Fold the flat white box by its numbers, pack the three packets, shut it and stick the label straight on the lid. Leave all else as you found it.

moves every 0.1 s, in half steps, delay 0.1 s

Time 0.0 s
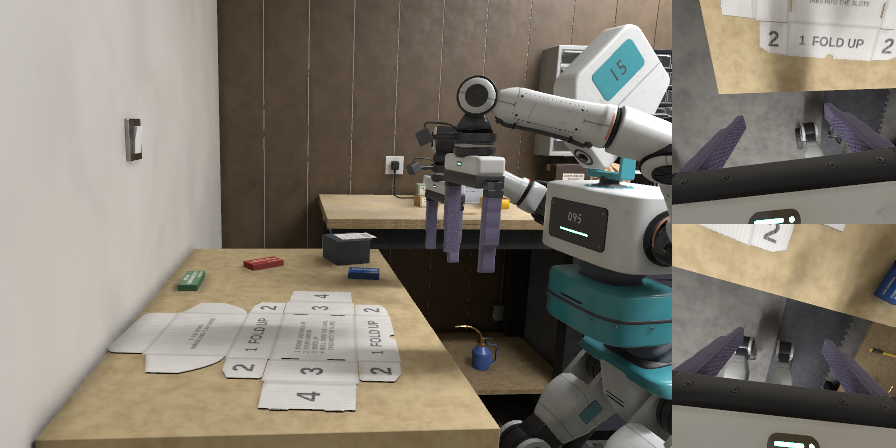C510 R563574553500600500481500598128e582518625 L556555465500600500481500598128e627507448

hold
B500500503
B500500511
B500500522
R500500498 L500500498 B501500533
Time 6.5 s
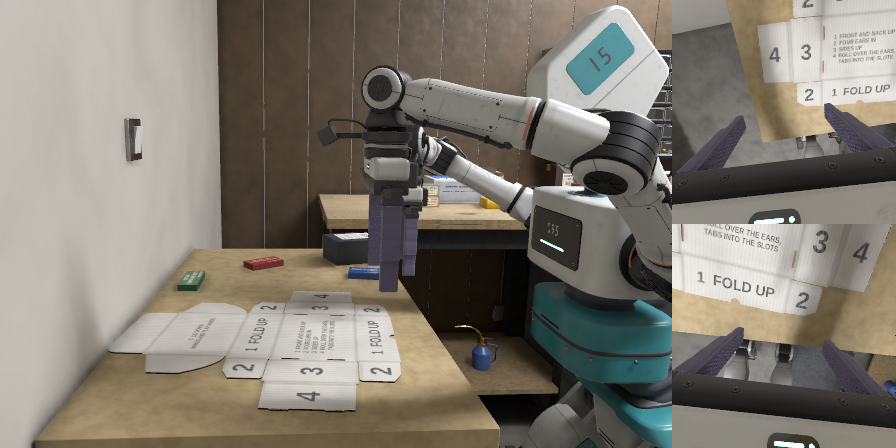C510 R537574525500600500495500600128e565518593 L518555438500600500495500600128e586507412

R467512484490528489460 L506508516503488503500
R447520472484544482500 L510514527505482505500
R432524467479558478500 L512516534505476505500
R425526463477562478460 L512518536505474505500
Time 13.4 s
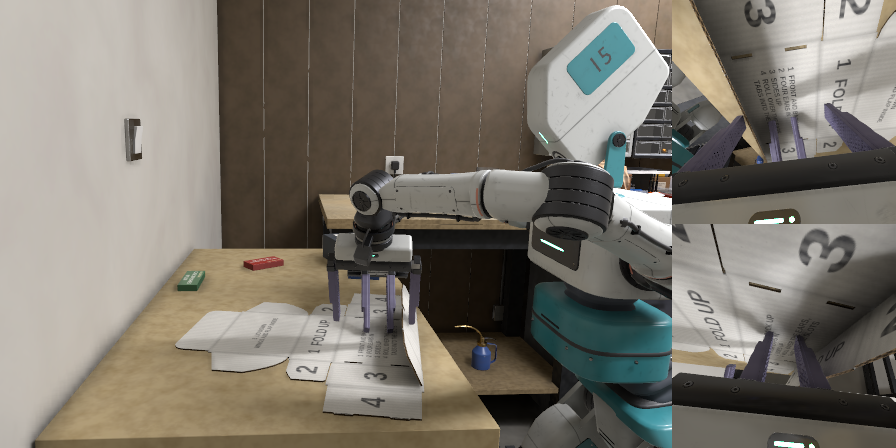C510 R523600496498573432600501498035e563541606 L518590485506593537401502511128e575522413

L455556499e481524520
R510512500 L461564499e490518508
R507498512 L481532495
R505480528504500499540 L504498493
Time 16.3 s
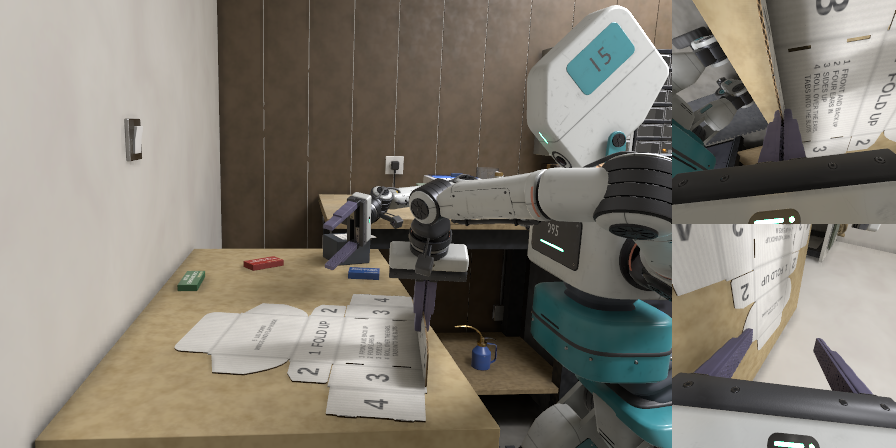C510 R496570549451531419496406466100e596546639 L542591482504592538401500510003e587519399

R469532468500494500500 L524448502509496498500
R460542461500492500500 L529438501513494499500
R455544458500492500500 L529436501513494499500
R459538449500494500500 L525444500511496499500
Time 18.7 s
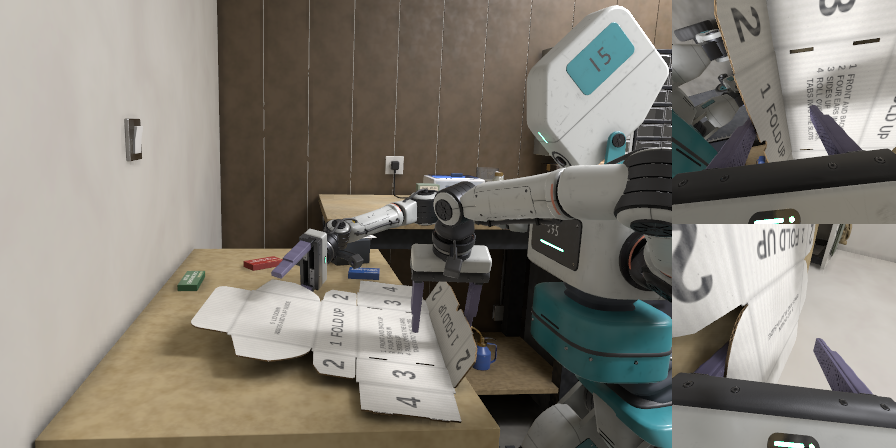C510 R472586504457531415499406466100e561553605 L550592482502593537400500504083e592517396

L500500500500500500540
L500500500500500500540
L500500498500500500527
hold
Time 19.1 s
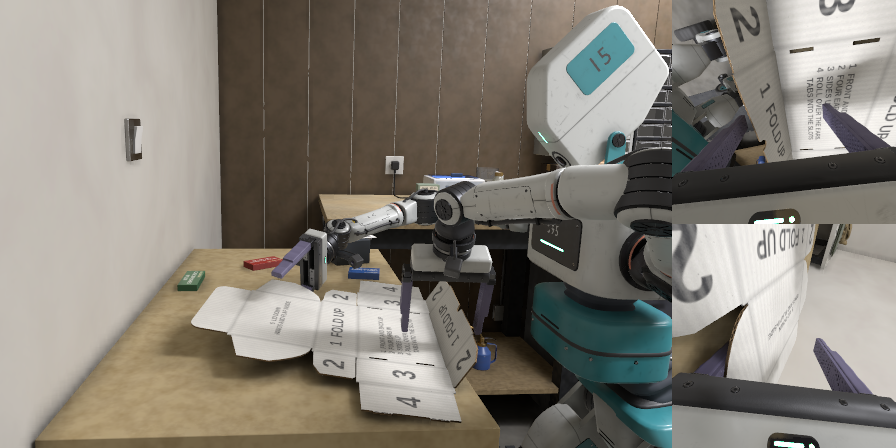C510 R472586504457531415499406466100e561553605 L550592482502593537400500504123e592517396

L500500500
R501498502500500508460 L494508507
R504494507501498521500 L487524517
R508492510503496528500 L487540519
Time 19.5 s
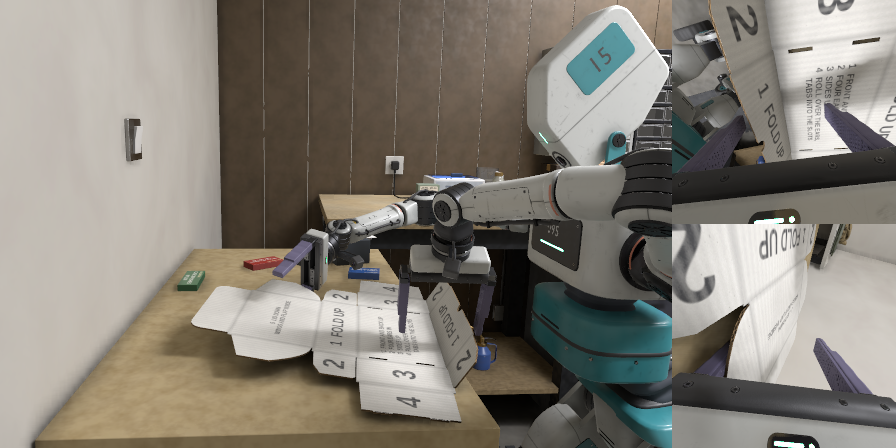C510 R472586505456530415503406466100e562554605 L550594483502593537400500504128e591517397

R510490511502496532500 L493548511500498500500
R512488509502496532500 L500538502
R510488509502496532500 L504526499
R508488510502496532500
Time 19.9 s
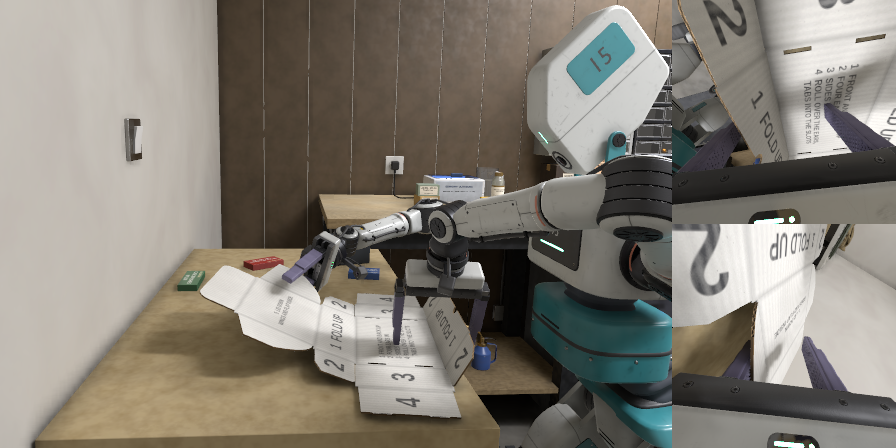C510 R475584507452521415526410464060e565561610 L548601485499593538400498503128e587519399

R508492510503496530500
R517482506501488531480
R529466501496474534500e509542496
R537458501495466536460
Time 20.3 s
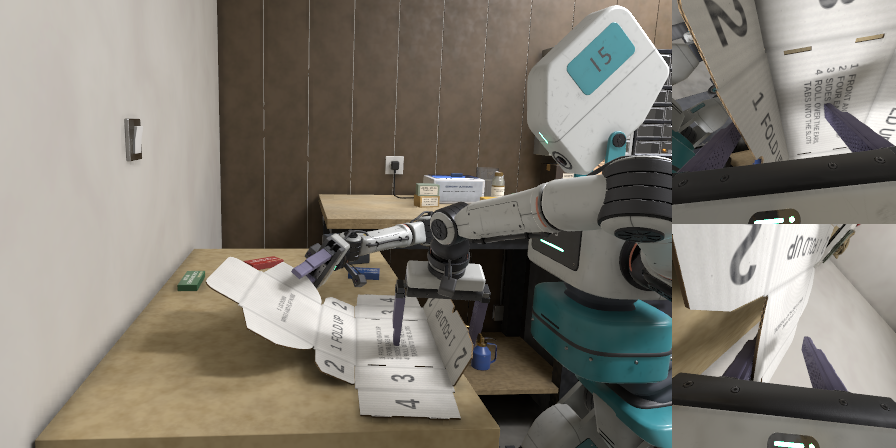C510 R478580509455510411550420466060e569570613 L548601485499593538400497503128e588519398

R541456500495462536500
R546462497500462535464
R549466494505462536500
R551470494511466538500
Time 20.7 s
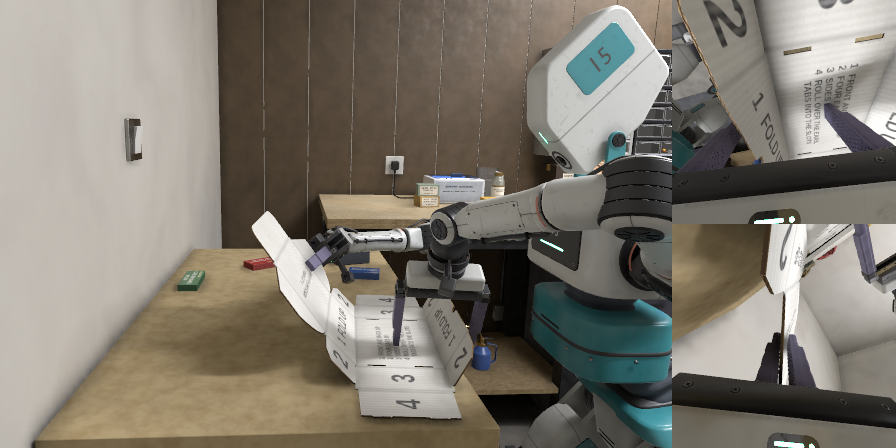C510 R487571509480500402576437485012e568575609 L548601485499593538400497503128e588519398

R550474496517470539500
R554480499523476541500
R556484499527482542500
R558488500529488542500
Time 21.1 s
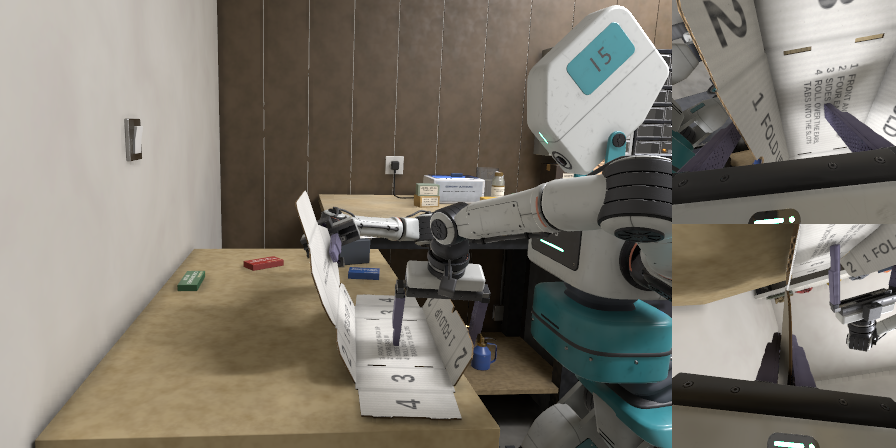C510 R499566508500511401593465496012e565569608 L548601485499593538400497503128e588519398

R558494500529492542500
R551496500524496537488
R539500499518498527500
R525502500512498517500
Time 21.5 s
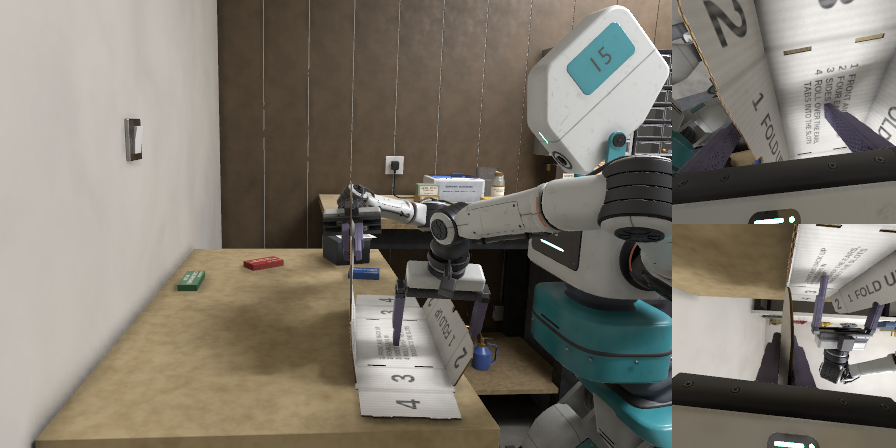C510 R511564508498531405600495496012e569562616 L548601485499593538400497503128e588519398

hold
R502506499
R500510498
R500514498
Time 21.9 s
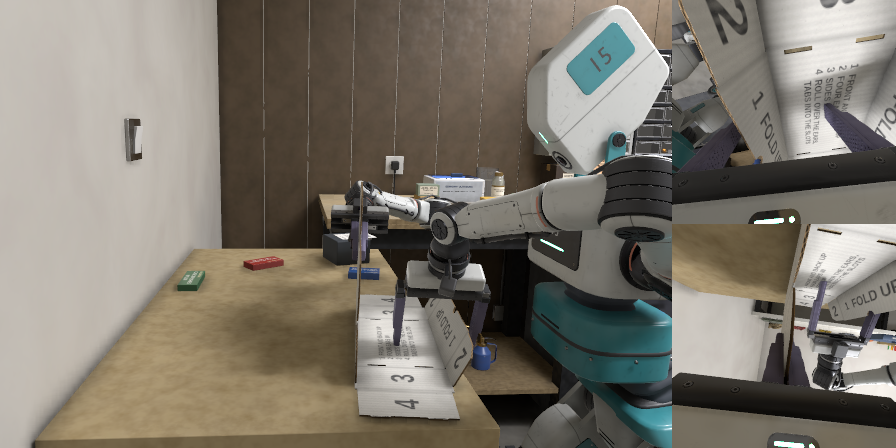C510 R513564508496533406600501496003e571560618 L548601485499593538400497503128e588519398

hold
R499514498
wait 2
L502488490
L502460482e516488494
L499420473e530480487
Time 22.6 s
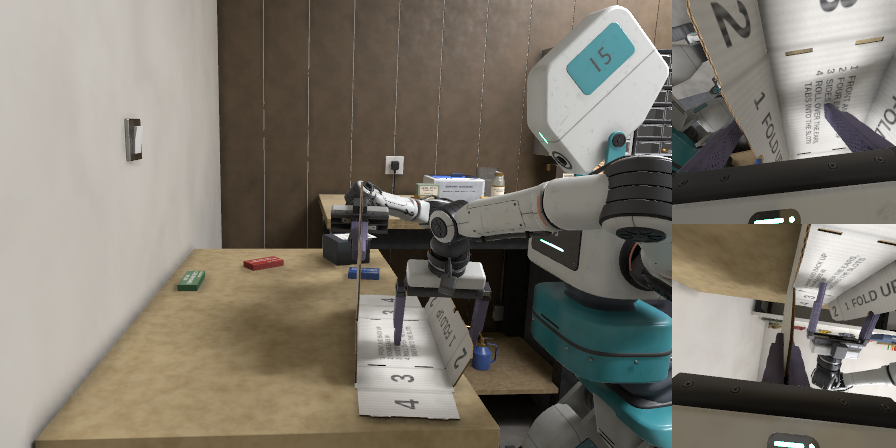C510 R512564508496533406600501496002e571560618 L548599484500593537400499503128e588519398

L499400463500502498460e538480481
L504412458501512504460e542490473
L512438453503524511460
L519468447506542518460
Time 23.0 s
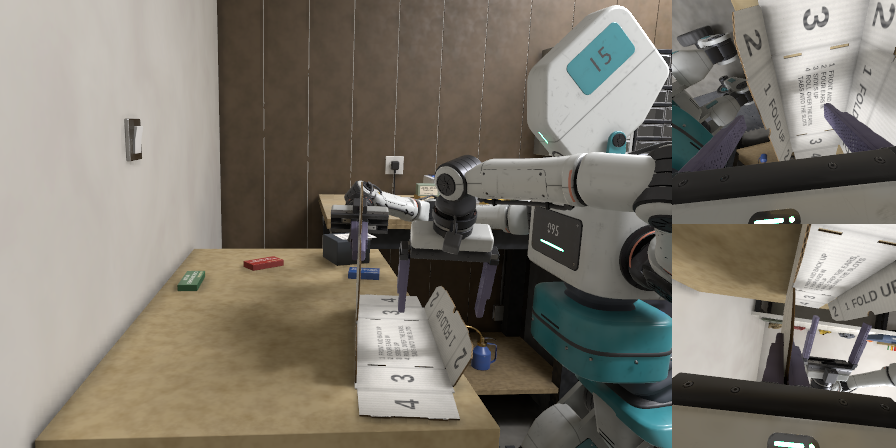C510 R513564508496533406600501496002e571560618 L549580476500592538400497509116e596516394

L527490443506556526460
L529502441507562529460
L529504441507562529460
L529504441507562529460e555546462
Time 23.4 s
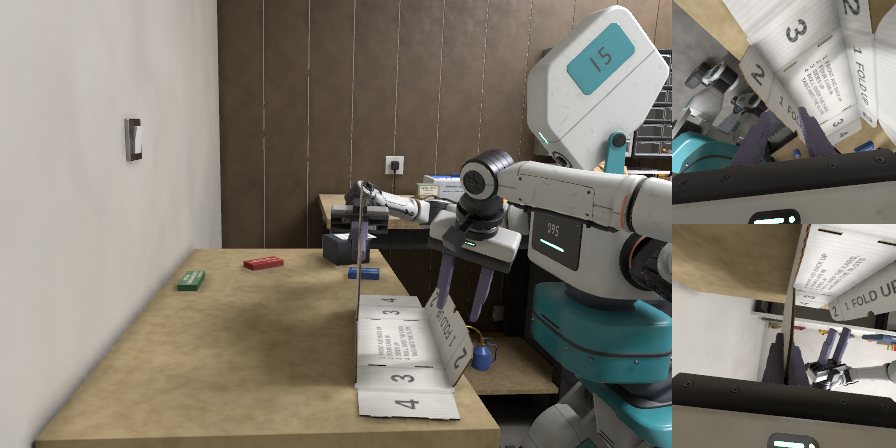C510 R513564508496533406600501496002e571561618 L555577463500590544415476547036e606525382

L529504443507562529474
L527512449505560528500
L523526456506552524500
L514552477504532516500
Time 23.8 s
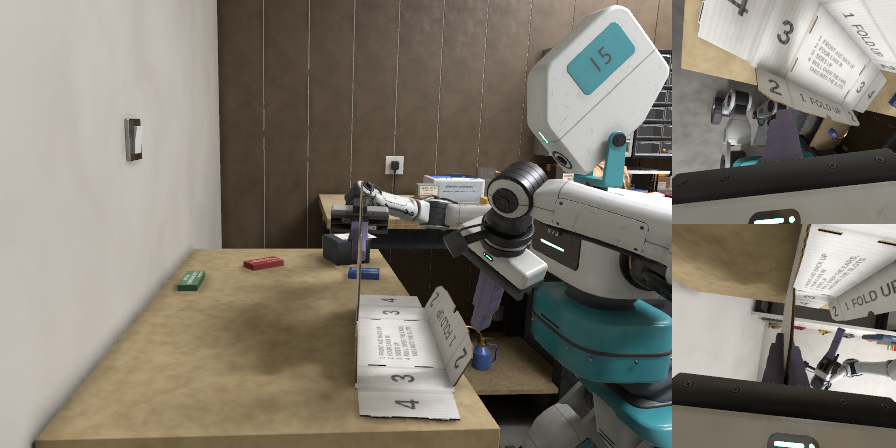C510 R513564508496533406600501496002e571560618 L561579451501587549451457576000e618536375

L507576498
L500584508498504500500
L494574507
L481542493
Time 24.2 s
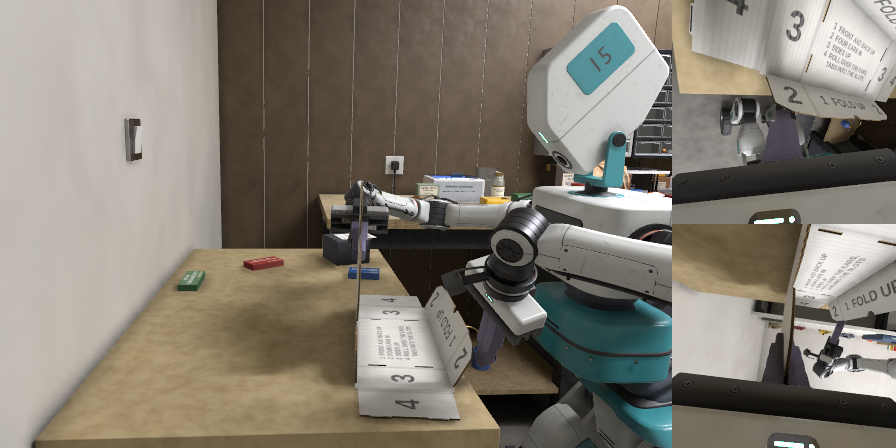C510 R513564508496533406600501496002e571560618 L562595451503587550461455580000e621543373

L464506481e487490503
L439482481e464474512
L421472495e443466521
L420476523e429466530
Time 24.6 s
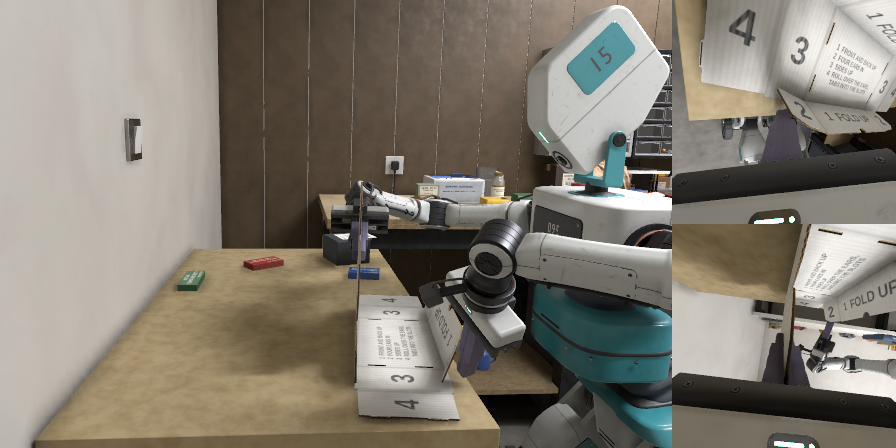C510 R513564508496533406600501496002e571560618 L552596448502587550461455580000e616541374

L432484551e427468535
L459488572e442472533
L491492584e460478527
Re497494497 L527498581501498502500e484486513
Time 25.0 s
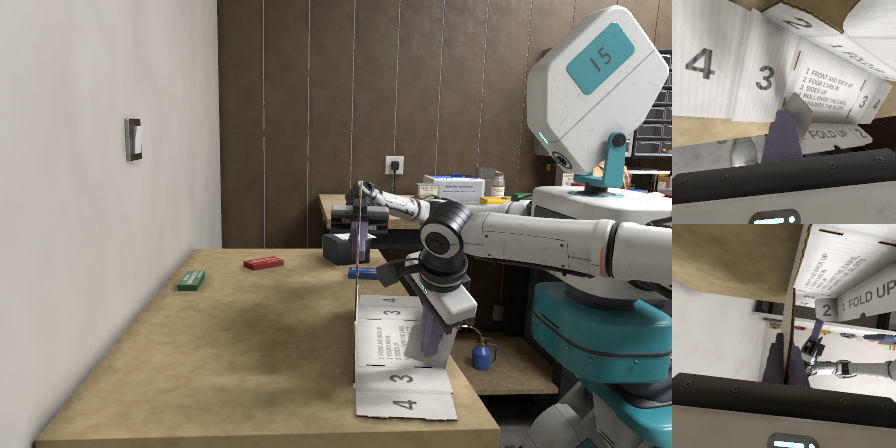C510 R512564508495533406600501495002e571560619 L541592460503587549461456581000e601534382

L545504561e504492499
L509502506
L464496456
L461498426
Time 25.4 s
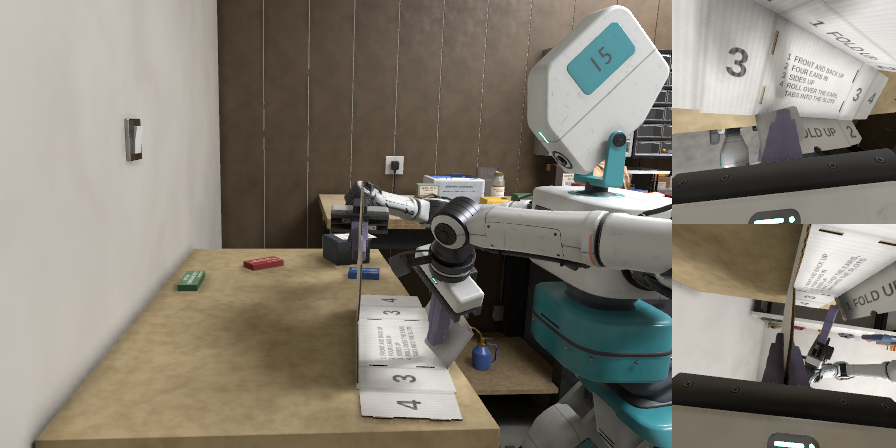C510 R513564508496533406600501497002e571560618 L544592467502587550461455580000e599532384

L477504418501502502500
L470504422505508514500
L450500428510516525500
L435496430515520532500e515520489
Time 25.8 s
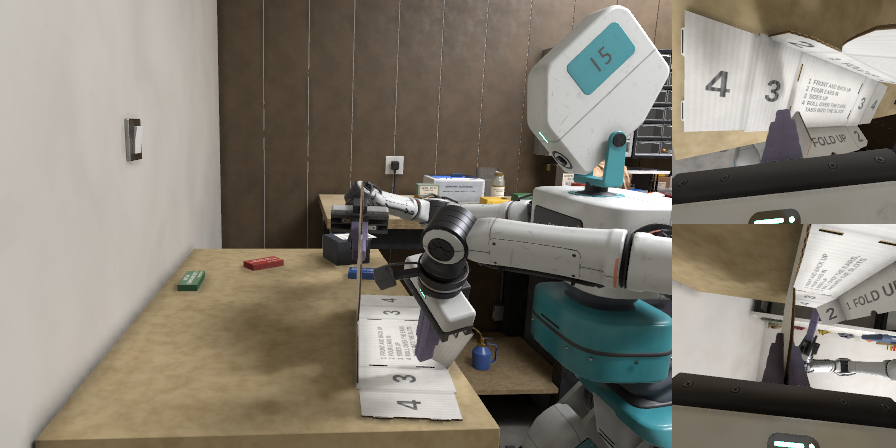C510 R513564508496533406600501497002e571560618 L536592450498585553468449580000e603536380

L426496434516520535500e501518496
L416500448513518530500e477514509
L407504469509512523500
L403506492503506511500
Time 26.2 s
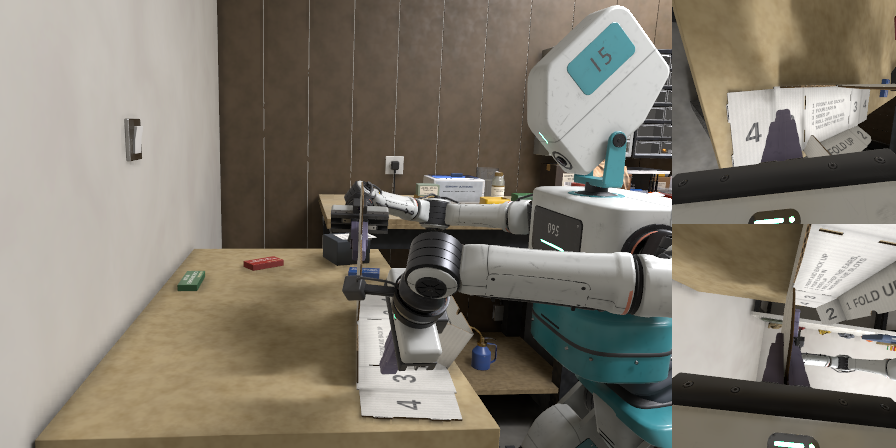C510 R513564508496533406600501496002e571560618 L519592438488576563492436576000e603541380

L409508510
L435510537
L467512558
L494510556
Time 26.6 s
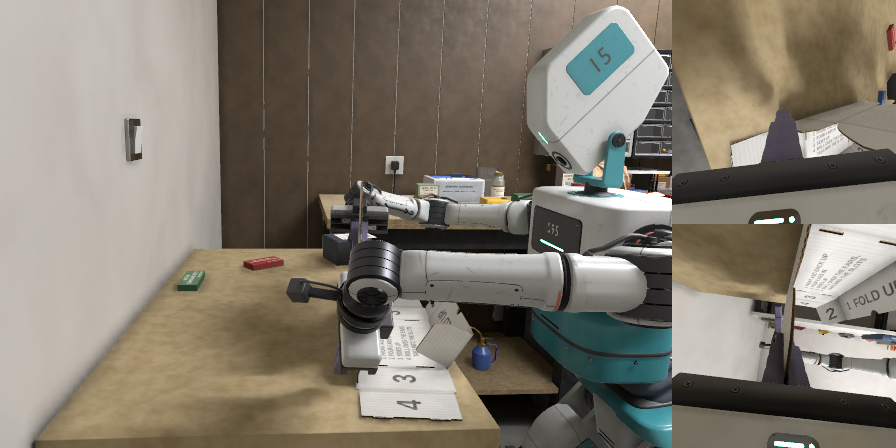C510 R513564508496533406600501496002e571560618 L503593442487575564495435575000e587542390

L516506543e512488493
L545502519500500502500
L568500507497498503500
L574500518489494510500
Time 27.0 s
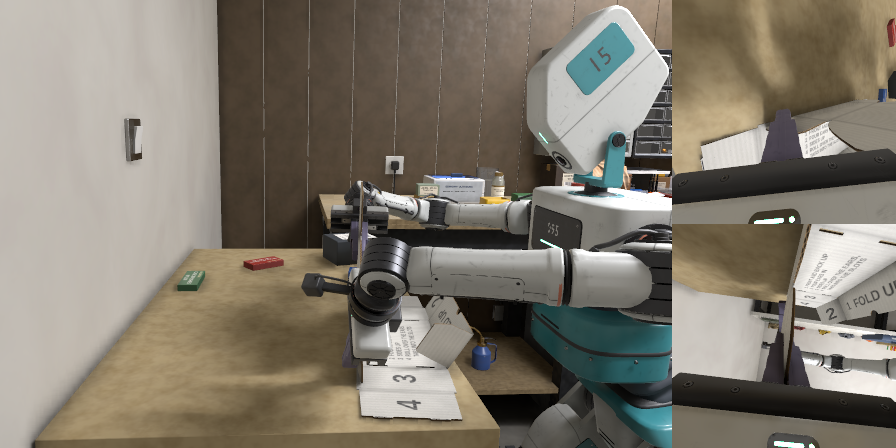C510 R513564508496533406600501497002e571560618 L509594450486576564495435576000e589540388

L566500543481492518500
L548502565478492521500
L526502579478492523500
L492502582478492521500e465450533
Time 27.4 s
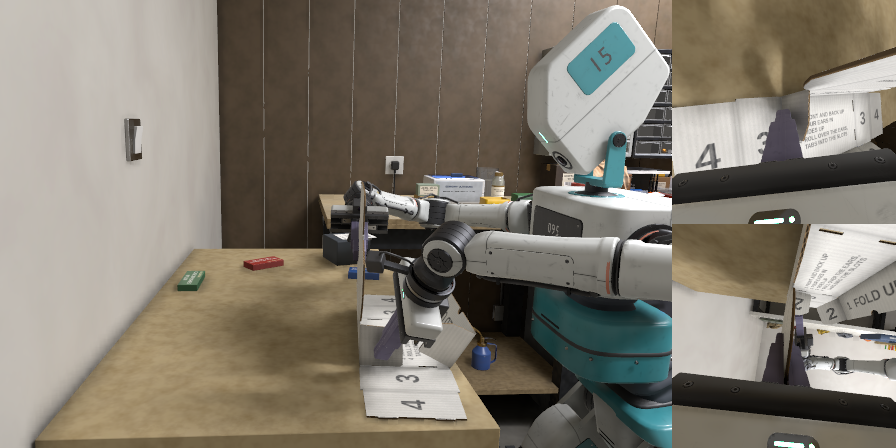C510 R513564508497533406600501497002e571560618 L521594459470581551498446584000e602537381

L472500569481494518500
L495500511497500503500
L525500449514506487500
L521498415520508478500
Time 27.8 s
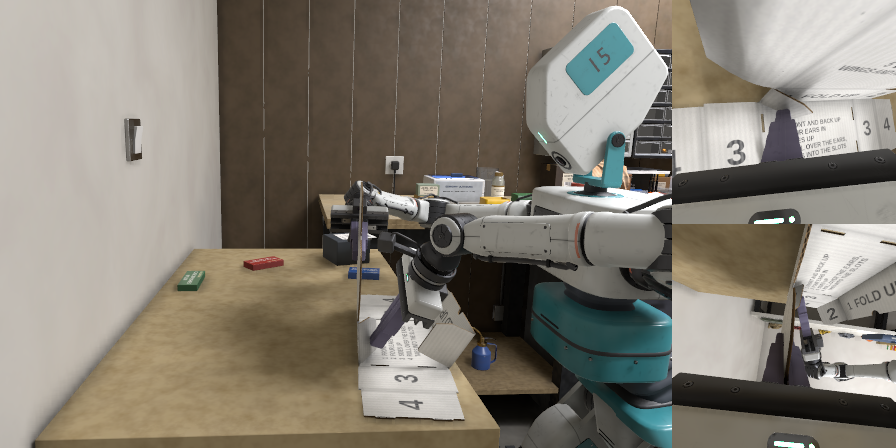C510 R513564508496533406600501496002e571560618 L520594467463582544500453588000e597530386

L509494414515512475500
L518474420499520471500
L532454428483526467500e479468519
L534450445480524472500
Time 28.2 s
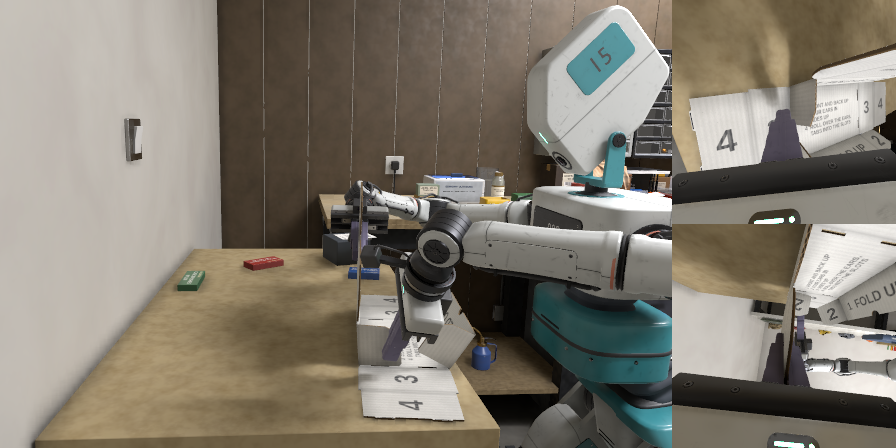C510 R513564508496533406600501496002e571560618 L525590449485585551500449586000e602537381

L529462460483518479500
L516480477491510487500
L504494493
L500502498499500498500
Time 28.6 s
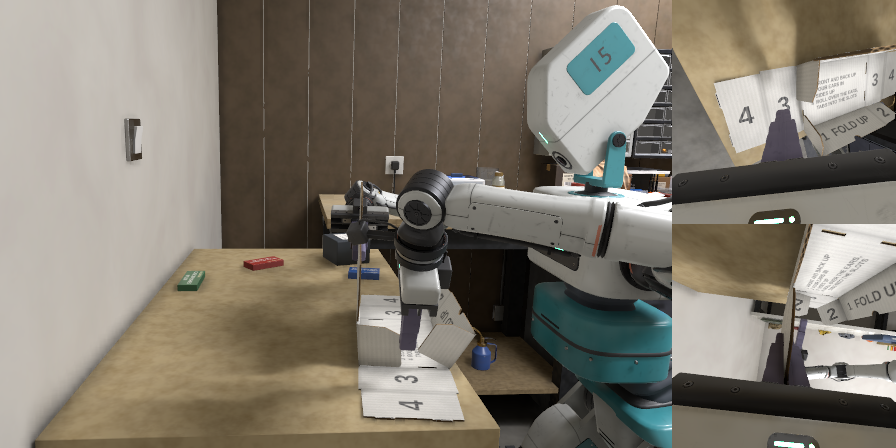C510 R513564508496533406600501496002e571559618 L529583442501590543504457590000e598530385

L500502500
L500500498498498500540
L508498484500486494540
L521496466499472487540
